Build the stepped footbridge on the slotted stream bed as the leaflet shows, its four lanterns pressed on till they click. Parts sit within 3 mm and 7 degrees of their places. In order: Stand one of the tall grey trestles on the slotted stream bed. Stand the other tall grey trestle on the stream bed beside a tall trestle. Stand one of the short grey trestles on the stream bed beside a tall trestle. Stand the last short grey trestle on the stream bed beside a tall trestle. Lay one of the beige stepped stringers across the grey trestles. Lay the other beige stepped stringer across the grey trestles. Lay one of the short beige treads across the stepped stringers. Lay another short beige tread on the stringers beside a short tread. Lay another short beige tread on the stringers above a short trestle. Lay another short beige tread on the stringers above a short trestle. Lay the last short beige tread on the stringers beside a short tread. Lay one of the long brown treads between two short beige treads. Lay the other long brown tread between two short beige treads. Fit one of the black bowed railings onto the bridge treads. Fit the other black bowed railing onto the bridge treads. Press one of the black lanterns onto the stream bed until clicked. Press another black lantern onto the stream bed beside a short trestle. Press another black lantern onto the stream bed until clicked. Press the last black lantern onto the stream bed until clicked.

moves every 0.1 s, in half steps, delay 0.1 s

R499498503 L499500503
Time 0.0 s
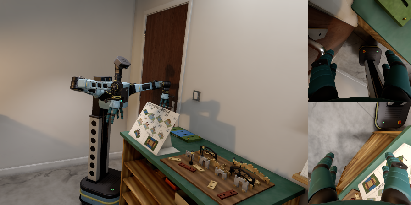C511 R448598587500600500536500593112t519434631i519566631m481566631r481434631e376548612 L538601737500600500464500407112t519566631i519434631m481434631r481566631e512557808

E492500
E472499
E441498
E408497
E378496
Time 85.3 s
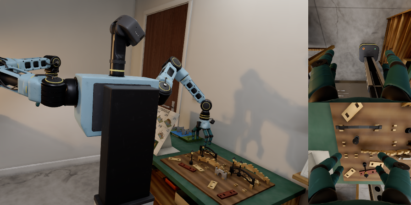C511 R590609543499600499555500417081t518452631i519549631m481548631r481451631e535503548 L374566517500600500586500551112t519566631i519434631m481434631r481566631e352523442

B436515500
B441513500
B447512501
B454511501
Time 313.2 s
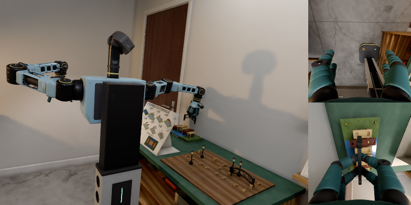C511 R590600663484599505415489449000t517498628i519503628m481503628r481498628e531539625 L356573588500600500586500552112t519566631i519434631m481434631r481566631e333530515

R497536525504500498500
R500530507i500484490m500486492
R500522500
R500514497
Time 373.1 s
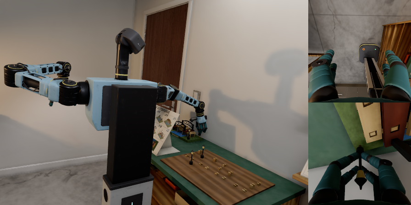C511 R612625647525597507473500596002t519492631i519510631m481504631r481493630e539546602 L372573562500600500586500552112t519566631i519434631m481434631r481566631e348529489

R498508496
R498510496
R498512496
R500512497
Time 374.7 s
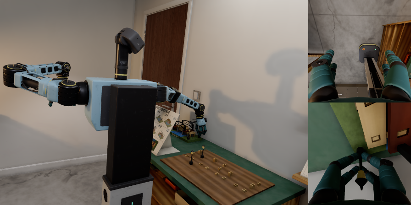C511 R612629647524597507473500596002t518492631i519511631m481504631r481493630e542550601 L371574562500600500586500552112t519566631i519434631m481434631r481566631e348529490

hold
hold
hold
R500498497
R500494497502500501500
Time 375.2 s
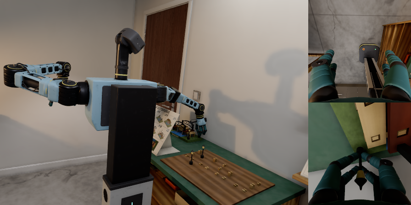C511 R612629647524597507473500596002t518492631i519511631m481504631r481493630e541550601 L371573562500600500586500552112t519566631i519434631m481434631r481566631e348529490

hold
hold
R500494497501500498500
hold
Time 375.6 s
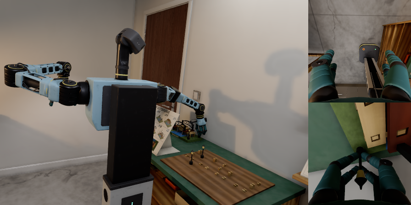C511 R612629647523597507473499596002t519492631i519510631m481504631r481493630e541549601 L372573562500600500586500552112t519566631i519434631m481434631r481566631e348529489

hold
hold
R498498496
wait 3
Rt500510496i500484493m500487493r500513494
Rt500502498i500493496m500497497r500504497
Rt500491500i500506499m500511500r500491500
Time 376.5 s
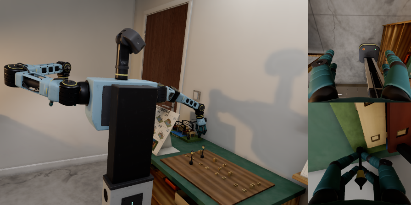C511 R612629647524597507473499596002t519492631i519510631m481505631r481493630e540549601 L372573562500600500586500552112t519566631i519434631m481434631r481566631e348529489

Rt500486500i500512500m500518501r500484501
Rt500485501i500513501m500517501r500485501
R500496497t500492501i500509501m500511501r500491501
Rt500498500i500504500
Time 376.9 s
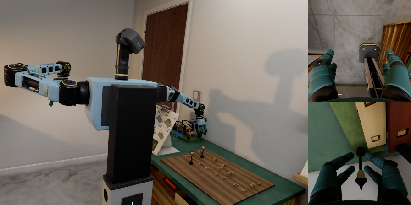C511 R612629647524597507473499596028t519477631i519522631m481521631r481479631e540549601 L372573562500600500586500552112t519566631i519434631m481434631r481566631e348529489

Ri500501500
R500488497r500499500
R500464497
R497430498
R492396494500498500500
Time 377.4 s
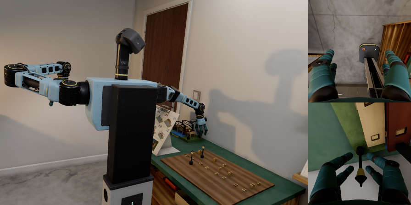C511 R612626647524597507473499596029t519478631i519523631m481523631r481478631e539547602 L372573562500600500586500552112t519566631i519434631m481434631r481566631e348529489

R484372491
R471362486499494502500
R454364479499492502500
R431378470498486503500
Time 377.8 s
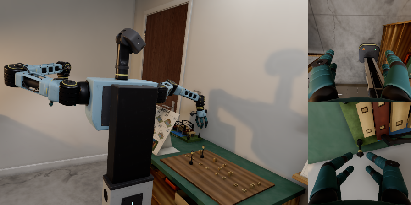C511 R609607646523597508471499596029t519478631i519523631m481523631r481477631e531533604 L372573562500600500586500552112t519566631i519434631m481434631r481566631e348529489

R408400461498482503500
R385434454496478505500
R373466443495474506500
R374492429494470508500e392438472
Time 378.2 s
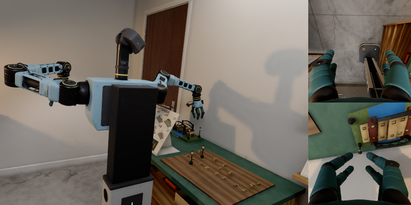C511 R595592641521597510461499592029t519478631i519523631m481523631r481477631e514520603 L371573562500600500586500552112t519566631i519434631m481434631r481566631e348529490

R388510409494464508500
R415518389493458510500
R446524373492454511500
R479524362490452510500
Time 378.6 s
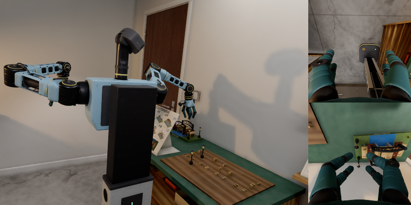C511 R577594624514598511441499581029t519478631i519523631m481523631r481477631e502510597 L371573562500600500586500552112t519566631i519434631m481434631r481566631e348529490

R507526357490452510500
R528526355489452509500
R541524357489454509500e585470487
R552524360488456506500e595478487
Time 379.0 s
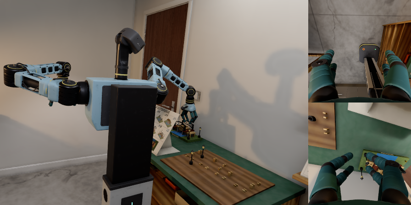C511 R578597605507599510424499565029t519478631i519523631m481523631r481477631e511502594 L371573562500600500586500552112t519566631i519434631m481434631r481566631e348529489

R558524362489456505500
R560524361489458505500
R559524363489458505500
R557528369488460503500
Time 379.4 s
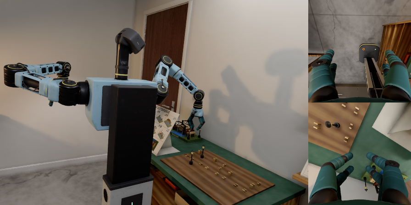C511 R587601583502600506411499545029t519478631i519523631m481523631r481477631e528501591 L371573562500600500586500552112t519566631i519434631m481434631r481566631e348529490

R550538383489464502500
R537550411492472501500
R523554440496482499500
R513546468
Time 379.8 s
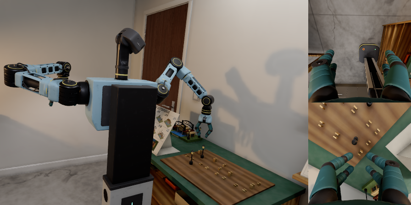C511 R595607565499600501404499528029t519478631i519523631m481523631r481477631e543504588 L372573562500600500586500552112t519566631i519434631m481434631r481566631e348529490

R505532486498496499500
R502518494
hold
hold
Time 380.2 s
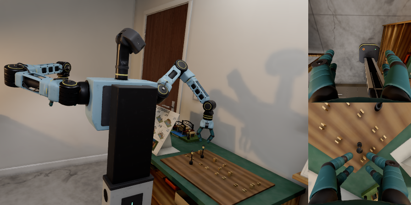C511 R596612563499600501403499525029t519478631i519523631m481523631r481477631e546506588 L371573562500600500586500552112t519566631i519434631m481434631r481566631e348529490

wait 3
R500500497
hold
hold
R500522497
R500546497498502499500
R500574497
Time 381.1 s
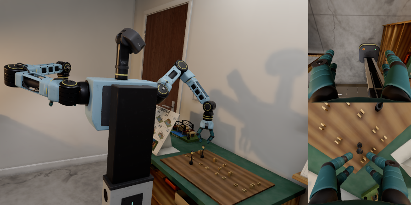C511 R596614563500600500403500525029t519478631i519523631m481523631r481477631e548507587 L371573562500600500586500552112t519566631i519434631m481434631r481566631e348529490

R501588498
R501586498
R498574499
R498552499
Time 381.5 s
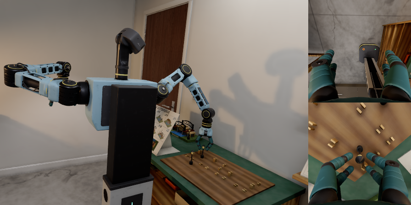C511 R596628563500600499403500526029t519478631i519523631m481523631r481477631e556514586 L372573562500600500586500552112t519566631i519434631m481434631r481566631e348529490

R500532497
R500516497
R500508497
hold
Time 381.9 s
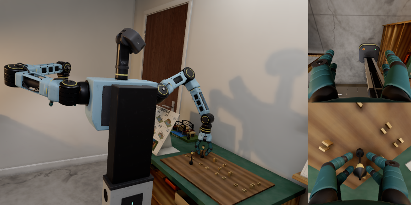C511 R596634563500600499403500526029t519478631i519523631m481523631r481477631e558516585 L371573562500600500586500552112t519566631i519434631m481434631r481566631e348529490

hold
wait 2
R500498497
R500496497
hold
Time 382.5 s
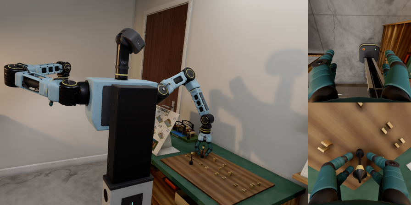C511 R596634563500600500403500526029t519478631i519523631m481523631r481477631e558516585 L372573562500600500586500552112t519566631i519434631m481434631r481566631e348529490

hold
hold
Rt500505500i500495500m500494500r500506500
hold
Rt500505500i500495500m500494500
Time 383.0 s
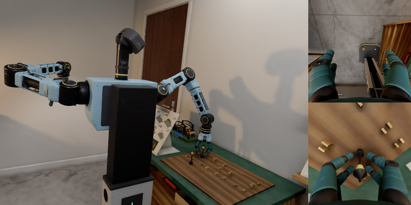C511 R596634563500600499403500526021t519482631i519519631m481518632r481482631e558516585 L372573562500600500586500552112t519566631i519434631m481434631r481566631e348529490

Rt500505500i500495500m500494500r500506500
Rt500505500i500495500m500494500r500506500
Rt500505500i500495500m500494500r500506500
Rt500505500i500495500m500494500r500506500
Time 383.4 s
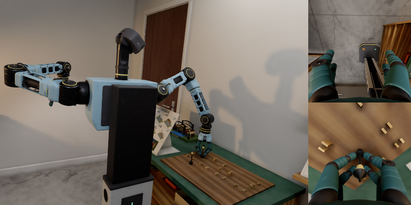C511 R596634563500600499403500526011t519487631i519514631m481512632r481487631e558516585 L372573562500600500586500552112t519566631i519434631m481434631r481566631e348529490

Rt500505500i500495500m500494500r500506500
Rt500505500i500495500m500494500r500506500
Rt500505500i500495500m500495500r500505500
Rt500503499i500496498m500496498r500504498
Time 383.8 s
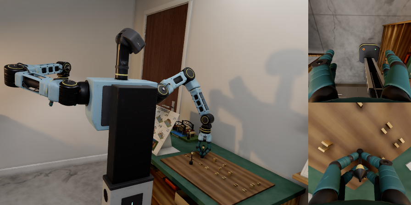C511 R596634563500600499403500526003t519492632i519511632m481507632r481493632e558516585 L371573562500600500586500552112t519566631i519434631m481434631r481566631e348529490

Rt500506497i500490495m500490495r500509495
Rt500509494i500484491m500485491r500515491
Rt500510495i500483492m500485492r500515492
R500496497t500511495i500483492m500484492r500515492
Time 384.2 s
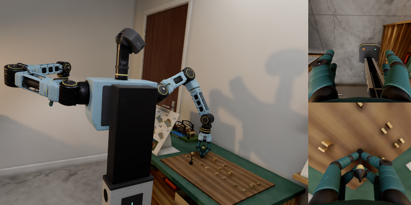C511 R596634563500600499403500526002t519492631i519510631m481505631r481494630e558516585 L372573562500600500586500552112t519566631i519434631m481434631r481566631e348529490

R500478497
R500456497
R498422499
R498396499
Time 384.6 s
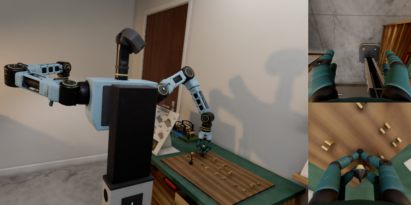C511 R596628563500600500403500526002t519492631i519510631m481505631r481494630e555513586 L372573562500600500586500552112t519566631i519434631m481434631r481566631e348529490

R498372499
R500360497
R498356496
R500354497
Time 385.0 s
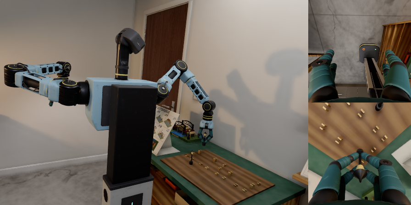C511 R596607563501600500403501526002t519492631i519510631m481505631r481494630e542504589 L371573562500600500586500552112t519566631i519434631m481434631r481566631e348529490

R500354497
R500354497
R500358497
R500366497
